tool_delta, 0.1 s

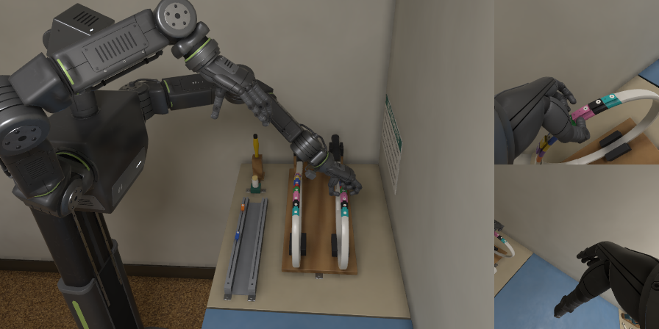R -41 375 720, 0 100 0, 98 0 -22, 81, tips 13 -10 103, 18 89 104, 3 90 105, -11 90 102, -24 88 86. L 224 823 1022, 9 100 -2, -99 9 10, 16, tips 14 -19 90, 14 -60 92, 6 -36 62, -9 -34 55, -19 -34 49. Base. Camera 1097, -4 56 83, 100 8 0

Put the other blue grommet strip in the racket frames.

R500500500 L499518469499501505500t500500500i500499500m500500500r500500500l501500501 B500500500
